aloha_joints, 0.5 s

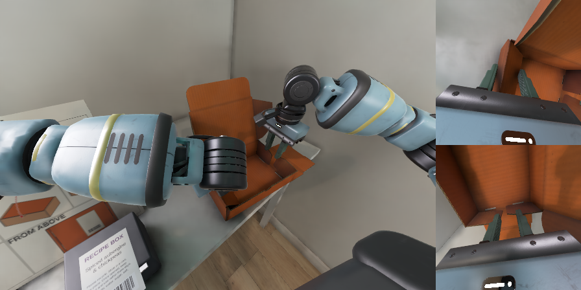R joints 119 59 -69 111 89 -102 -52, 502 -308 76, 6 1 -100, 97 22 6, 33. L joints 138 -1 -99 104 68 -83 123, 478 -96 49, 52 -6 -85, 19 -96 19, 44. Torso joints 261. Base. Head -19 40. Camera 235 -27 391, 72 -25 -65, -33 -94 0
[2.410, -0.016, -1.726, 1.824, 1.195, -1.455, 2.139, 0.40, 2.069, 1.033, -1.210, 1.936, 1.557, -1.782, -0.911, 0.30, 0.261, 0.000, 0.000, 0.000, -0.334, 0.705]

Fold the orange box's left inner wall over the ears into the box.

[2.430, -0.112, -1.808, 1.768, 1.224, -1.568, 2.104, 0.07, 2.044, 1.031, -1.228, 1.923, 1.546, -1.766, -0.919, 0.34, 0.261, 0.000, 0.000, 0.000, -0.335, 0.705]
